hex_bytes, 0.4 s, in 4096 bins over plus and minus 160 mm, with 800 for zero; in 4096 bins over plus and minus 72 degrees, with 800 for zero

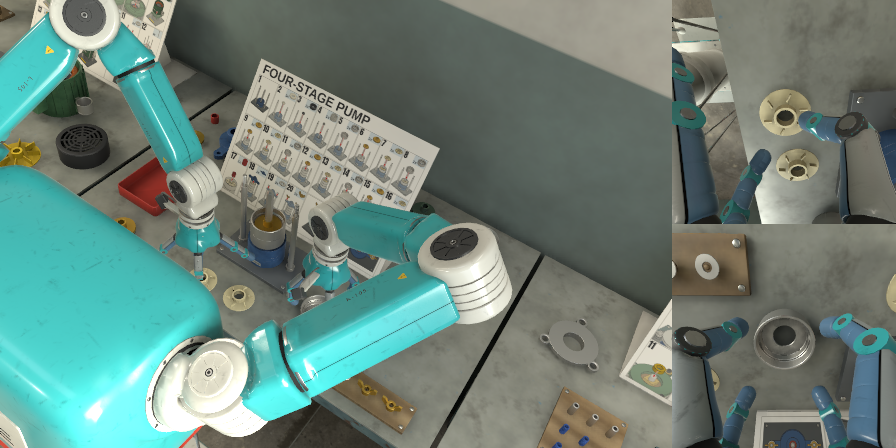R 91 930 665, -1 100 0, -21 0 98, 80, tips 0 -47 123, 47 0 123, 0 47 123, -47 0 123. L -139 945 735, 0 100 0, -14 0 99, 38, tips 0 26 123, 93 0 111, 0 -26 123, -96 0 109. Base. Camera 1004, 9 74 67, 99 -13 0

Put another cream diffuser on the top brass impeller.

8008008008008008005CE8008008008008008008008008008008008007E47EF9E2801801816BD48007C87FF8008008008008387FD800800800800800800
